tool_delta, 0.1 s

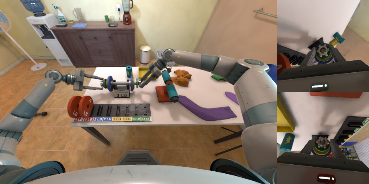R 23 483 484, -63 76 -14, 1 -17 -99, 64. L -273 486 481, 78 54 33, -1 -50 86, 64. Base. Camera 577, 0 77 64, 100 0 0

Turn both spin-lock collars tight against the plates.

R499501500503514498508 L498499500501519499508 B500500500
